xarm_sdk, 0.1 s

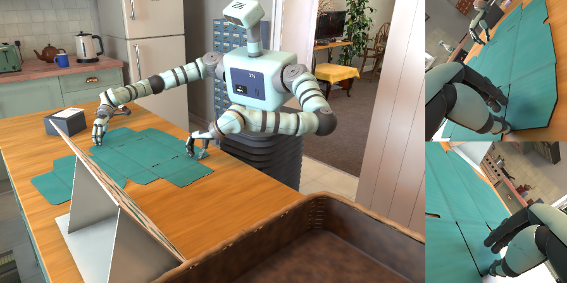R 751 -206 18, 32 22 -92, 75 54 39, 11, tips -5 24 103, 18 47 106, 4 47 105. L 571 129 19, 15 -23 -96, -48 84 -27, 15, tips 4 -19 106, 18 -47 106, 4 -47 105. Base. Camera 1246 879 522, -65 -64 -41, -70 72 -1
right.set_servo_cartesian([750.9, -205.6, 17.5, 157.1, 0.7, 125.3])
right.set_gripper_position(114)
right.move_thumb(-4.5, 23.8, 102.9)
right.move_index(17.5, 47.0, 105.6)
right.move_middle(3.7, 47.3, 105.2)
left.set_servo_cartesian([571.0, 129.3, 19.4, -164.2, 0.9, -150.1])
left.set_gripper_position(161)
left.move_thumb(3.7, -19.1, 105.7)
left.move_index(17.5, -47.0, 105.7)
left.move_middle(3.6, -46.9, 105.2)
base.move(0.0, 0.0, 0.0)

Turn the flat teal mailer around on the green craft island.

right.set_servo_cartesian([749.8, -160.0, 14.3, 157.0, 0.1, 125.6])
right.set_gripper_position(32)
right.move_thumb(15.7, 32.6, 104.2)
right.move_index(17.5, 47.8, 105.5)
right.move_middle(3.7, 46.5, 105.3)
left.set_servo_cartesian([535.3, 107.9, 14.4, -163.9, -0.1, -154.6])
left.set_gripper_position(10)
left.move_thumb(17.2, -34.4, 104.2)
left.move_middle(3.7, -47.0, 105.6)
base.move(-0.1, 0.1, 0.0)
